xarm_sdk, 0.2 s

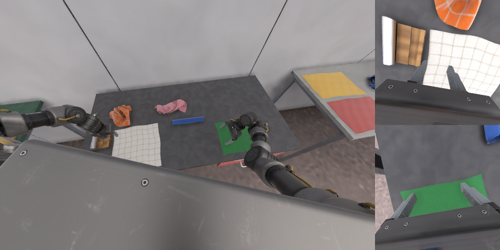R 525 -155 849, -14 40 -91, 94 34 0, 110. L 348 561 892, 12 5 -99, 38 -93 0, 49. Base. Head 12 60. Camera 115 14 1622, 49 10 -87, 21 -98 0
right.set_servo_cartesian([525.4, -155.2, 849.1, 179.9, -25.0, 110.1])
right.set_gripper_position(850)
left.set_servo_cartesian([348.2, 561.3, 892.5, -179.9, -7.7, 22.0])
left.set_gripper_position(381)
base.move(0.0, 0.0, 0.0)
head.move(12.0, 60.0)

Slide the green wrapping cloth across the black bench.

right.set_servo_cartesian([525.5, -155.1, 844.4, 179.9, -25.0, 110.1])
left.set_servo_cartesian([335.4, 602.7, 889.8, -179.5, -5.6, 21.9])
